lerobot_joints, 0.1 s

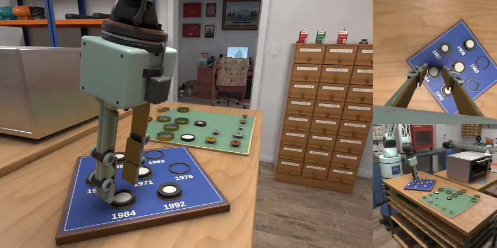R joints 9 41 130 53 15 -142, 611 -23 923, 3 21 -98, 99 -16 0, 53. Torso joints 219. Base. Camera 291 -255 1155, 90 29 -31, 32 -95 2
{"j1.pos": 9.3, "j2.pos": 40.7, "j3.pos": 130.0, "j4.pos": 52.6, "j5.pos": 15.2, "j6.pos": -141.9, "grip.pos": 30, "t1.pos": 219.1, "forward.pos": 0.0, "left.pos": 0.0, "turn_left.pos": 0.0}

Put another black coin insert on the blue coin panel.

{"j1.pos": 8.6, "j2.pos": 39.8, "j3.pos": 127.2, "j4.pos": 41.8, "j5.pos": 17.1, "j6.pos": -130.2, "grip.pos": 32, "t1.pos": 219.2, "forward.pos": 0.0, "left.pos": 0.0, "turn_left.pos": 0.0}
